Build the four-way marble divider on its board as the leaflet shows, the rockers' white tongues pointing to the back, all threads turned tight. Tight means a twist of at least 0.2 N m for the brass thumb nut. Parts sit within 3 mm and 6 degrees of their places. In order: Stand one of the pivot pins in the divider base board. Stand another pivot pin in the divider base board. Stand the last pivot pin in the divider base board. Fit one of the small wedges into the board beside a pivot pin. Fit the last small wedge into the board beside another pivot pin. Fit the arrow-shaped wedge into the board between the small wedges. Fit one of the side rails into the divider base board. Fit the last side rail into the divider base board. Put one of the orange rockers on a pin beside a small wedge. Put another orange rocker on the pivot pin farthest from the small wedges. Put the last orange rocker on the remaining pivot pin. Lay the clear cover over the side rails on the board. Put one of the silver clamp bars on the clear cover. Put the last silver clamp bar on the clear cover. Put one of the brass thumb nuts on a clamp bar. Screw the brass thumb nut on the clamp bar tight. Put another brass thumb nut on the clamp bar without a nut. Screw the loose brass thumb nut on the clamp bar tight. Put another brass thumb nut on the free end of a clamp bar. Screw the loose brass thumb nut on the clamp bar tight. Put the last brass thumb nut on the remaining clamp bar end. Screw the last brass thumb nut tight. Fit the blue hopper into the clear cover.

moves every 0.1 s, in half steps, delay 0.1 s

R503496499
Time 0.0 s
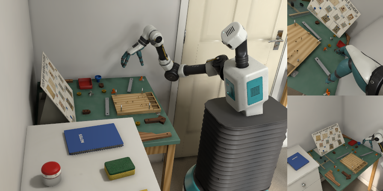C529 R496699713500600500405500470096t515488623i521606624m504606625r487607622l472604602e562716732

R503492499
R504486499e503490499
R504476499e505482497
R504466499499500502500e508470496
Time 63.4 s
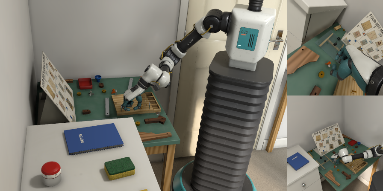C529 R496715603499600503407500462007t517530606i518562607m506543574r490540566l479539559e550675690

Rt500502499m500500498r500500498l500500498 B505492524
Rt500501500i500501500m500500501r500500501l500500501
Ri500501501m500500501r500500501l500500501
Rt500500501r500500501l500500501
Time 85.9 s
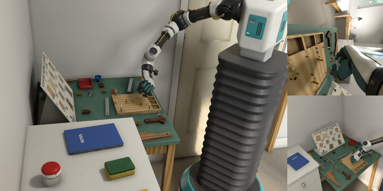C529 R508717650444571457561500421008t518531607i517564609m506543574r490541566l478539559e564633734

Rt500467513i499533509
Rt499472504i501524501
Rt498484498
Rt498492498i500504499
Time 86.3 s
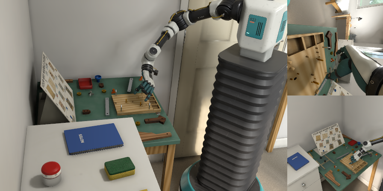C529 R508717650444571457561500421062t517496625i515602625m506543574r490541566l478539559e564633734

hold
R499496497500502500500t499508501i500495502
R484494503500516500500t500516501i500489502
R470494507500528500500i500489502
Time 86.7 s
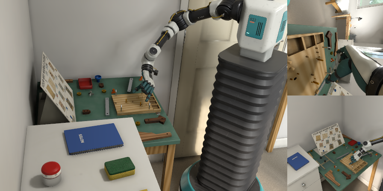C529 R508717650444571457561500421069t515490624i515605624m506543574r490541566l478539559e564633734

R468494508500532500500t500511500i500488500
R470496507500530500500t500512500i500490500
R473496506501528503500t500514500i500491499
R475498507501526503500t500513500i500490500
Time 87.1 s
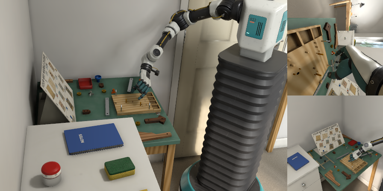C529 R502716653437571469544500410043t515508625i515588626m506543574r490541566l478539559e565633735

R473496504499528502500t500510500i500489500
R471494505500530500500t500509500i500488500
R469496505500532500500t500508500i500488500
R467496506499532502500i500490500
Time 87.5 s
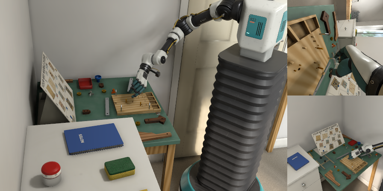C529 R496716655432571481527500404022t515522625i515575626m506543574r490541566l478539559e572642735

R466498508499534502500t501512497i502486497m500500499r500500499l501500499
R459496510501540503500t500504500i500495500m499500500r500499500l501500501
R452496512501546503500t501514496i502486496m500500499r500500499l501500499
R443496513501552503500t499496501i499503501m500500501r500500501l500500501
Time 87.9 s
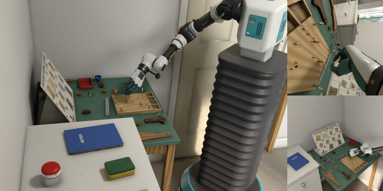C529 R488716657430571498503500400004t516533623i517561624m506543574r490540565l479539559e577652730

R434498516500560500500t500510497i501489497m500500499r500500499l500500499
R429498517500564500500t499493502i498507502m500500501r500500501l500500501
R427496518501564503500
R427496518501564503500
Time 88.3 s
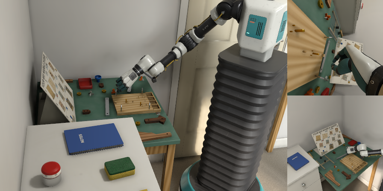C529 R476716662434572524465500406000t516538622i517555623m506543573r490540565l479539559e578661717

R429496519502562501500
R438496518502556501500
R447496514502546501500
R465496510502532501500
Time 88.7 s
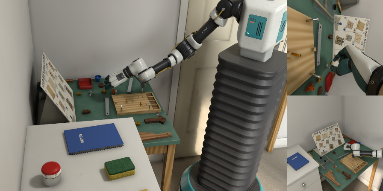C529 R462716667450571549430500428008t515530624i515562625m506544575r490540566l479539560e571665697

hold
hold
R504494501499500502500
hold
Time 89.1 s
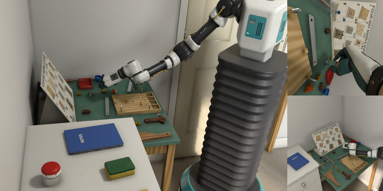C529 R457717668457571556421501439008t515530624i515562625m506544575r490540566l479539560e568664689

hold
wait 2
R502496501
R503496503
hold
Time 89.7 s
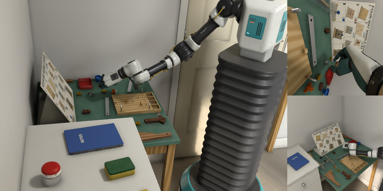C529 R458716668457571556421500439008t515530624i515562625m506544575r490540566l479539560e568664689

hold
hold
B500499501
B501494508
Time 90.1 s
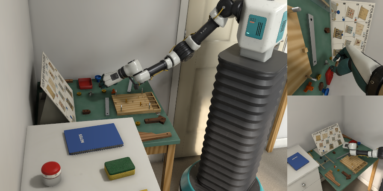C529 R458716669457571556421500439008t515530624i515562625m506544575r490540566l479539560e568664690

B503486521
R498498499 B506476536
B508468549
B510461560
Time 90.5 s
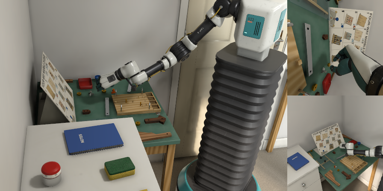C529 R451716657453571553425500433008t515530624i515562625m506544575r490540566l479539560e561664687

B512455569
B514451575
B514449578
B514450577
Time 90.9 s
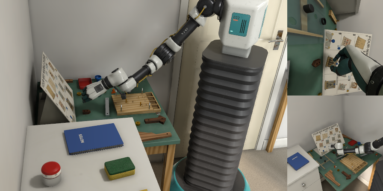C529 R436716624443571542440500420008t515530624i515562625m506544575r490540566l479539560e539664675

B513453573
B512458566
B509464557
B507471545
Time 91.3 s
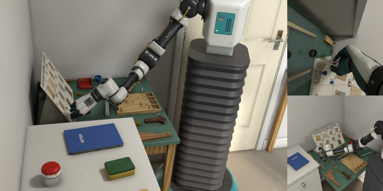C529 R428716587436571530458500409008t515530624i515562625m506544575r490540566l479539560e519664659

B505480531
B503490515
hold
hold
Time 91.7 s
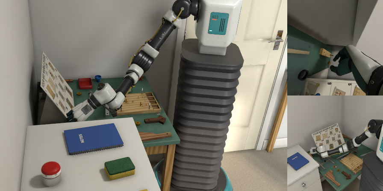C529 R427717573434571525465500407008t515530624i515562625m506544575r490540566l479539560e510665649

hold
hold
hold
hold
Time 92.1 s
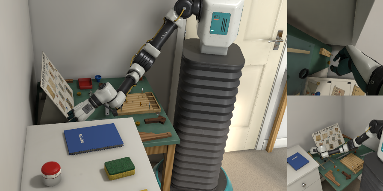C529 R428716574434571525464500407008t515530624i515562625m506544575r490540566l479539560e510664649

hold
hold
hold
hold
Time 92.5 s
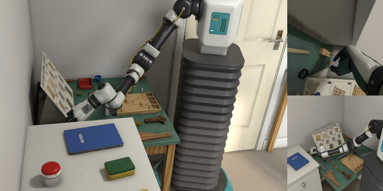C529 R427716573434571525464500407008t515530624i515562625m506544575r490540566l479539560e510664649

hold
R502496501
hold
R502494501e495506503
Re492512506
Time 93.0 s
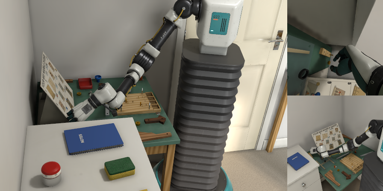C529 R428716573434571525464500407008t515530624i515562625m506544575r490540566l479539560e510664649

Re491520508
Re489520509
Re489522509
R502492501e486524510
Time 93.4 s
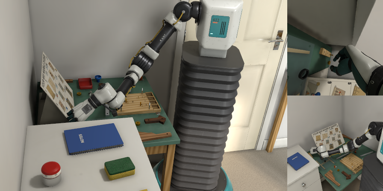C529 R428716574434571525465500407008t515530624i515562625m506544575r490540566l479539560e509668651

Re484528510
Re484530512
Re482532511
Re479532512
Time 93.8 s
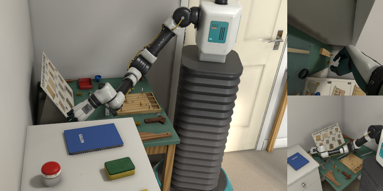C529 R428716574434571525465500406008t515530624i515562625m506544575r490540566l479539560e507673653

Re478532510
Re476530509
Re476528509
Re476528509
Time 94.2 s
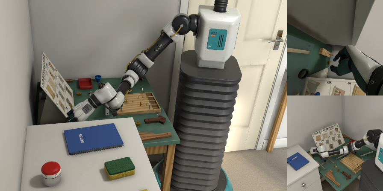C529 R428716574434571525465500406008t515530624i515562625m506544575r490540566l479539560e503680656

Re474526508
Re474524508
Re472522508
Re472520508
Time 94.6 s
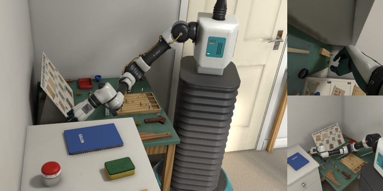C529 R428716574434571525465500406008t515530624i515562625m506544575r490540566l479539560e498686658

Re472518508
Re470514507
Re470512509
Re468508508
